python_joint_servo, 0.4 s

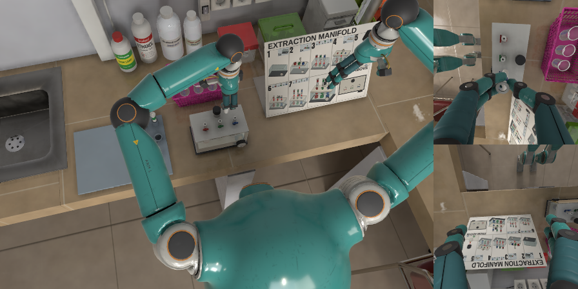R joints 133 94 -75 103 121 -115 -45, 386 -334 386, 0 1 -100, 0 100 1, 126, tips 0 -75 146, 12 74 147, -12 74 147. L joints 122 41 -74 86 -70 98 74, 468 11 250, -6 2 -100, 100 1 -6, 2, tips 0 10 145, 12 -6 146, -12 -13 146. Torso joints 435. Base. Camera -47 169 1156, 38 -10 -92, -23 -97 1
right.servo_j([2.320, 1.638, -1.307, 1.793, 2.117, -2.009, -0.777])
right.gripper.move(0.126)
right.move_thumb(0.000, -0.075, 0.146)
right.move_index(0.012, 0.074, 0.147)
right.move_middle(-0.012, 0.074, 0.147)
left.servo_j([2.137, 0.711, -1.300, 1.502, -1.219, 1.711, 1.292])
left.gripper.move(0.002)
left.move_thumb(0.000, 0.010, 0.145)
left.move_index(0.012, -0.006, 0.146)
left.move_middle(-0.012, -0.013, 0.146)
torso.move(0.435)
base.move(0.000, 0.000, 0.000)

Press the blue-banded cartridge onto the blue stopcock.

left.servo_j([2.144, 0.635, -1.315, 1.484, -1.225, 1.674, 1.342])
left.gripper.move(0.000)
left.move_thumb(0.000, 0.002, 0.142)
left.move_index(0.012, -0.004, 0.145)
left.move_middle(-0.012, -0.004, 0.142)
